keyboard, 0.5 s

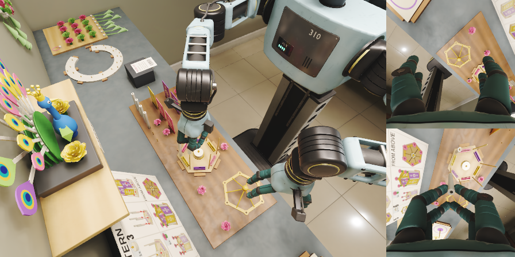R 2 531 316, 0 100 0, 58 0 81, 6, tips 18 -10 130, 19 12 130, -19 6 129, -19 -7 128. L 211 539 167, -1 100 0, -98 -1 18, 112, tips 19 66 131, 19 -66 131, -19 -66 131, -19 66 131. Base. Camera 789, 0 83 56, 100 0 0

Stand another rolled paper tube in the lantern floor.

R> f28 x6
